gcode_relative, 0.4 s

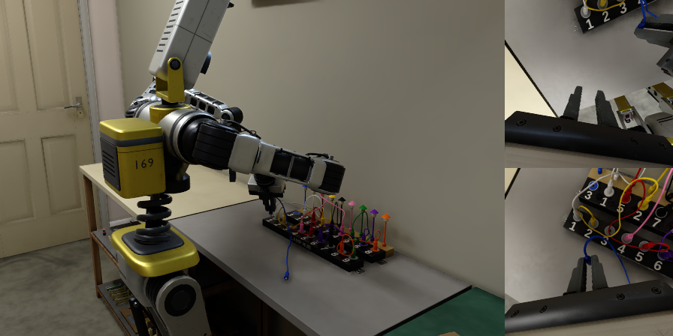R 406 77 117, 35 29 -89, 63 -78 0, 10. L 347 218 196, 0 0 -100, -56 -83 0, 25. Base. Camera -415 -1078 643, 53 81 -27, 84 -55 -1

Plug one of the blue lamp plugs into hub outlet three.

T1 G91 G1 X63.2 Y-6.9 Z-16.3 A5.5 B-6.7 C-9.5 S0.0
